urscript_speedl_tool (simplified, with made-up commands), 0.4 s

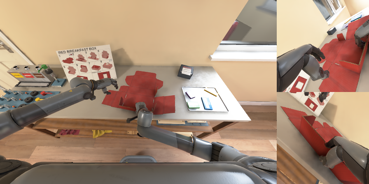R 3 651 327, -1 99 11, -12 -11 99, 0, tips 18 42 120, 25 59 123, 6 53 123, -13 54 120. L -184 532 434, 21 96 20, -69 29 -66, 45, tips 17 -19 123, 26 -78 124, 6 -81 124, -16 -82 121. Base. Head 0 52. Camera 669, 0 79 62, 100 0 0

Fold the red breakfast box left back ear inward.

right: speedl(in_tool([0.000, 0.000, 0.000, 0.00, 0.00, 0.00]), a=5)
right: rq_move(255)
right: set_thumb([-0.003, -0.001, 0.001])
right: set_index([0.000, 0.000, 0.000])
right: set_middle([0.000, 0.000, 0.000])
right: set_ring([0.000, 0.000, 0.000])
left: speedl(in_tool([-0.108, -0.074, 0.000, 0.28, 0.08, 0.29]), a=5)
left: rq_move(123)
left: set_thumb([-0.001, 0.015, 0.002])
left: set_index([0.000, -0.005, 0.001])
left: set_middle([0.000, 0.002, 0.002])
left: set_ring([0.000, 0.003, 0.000])
set_base([0.000, 0.000, 0.000])
set_head([0.00, 0.00])
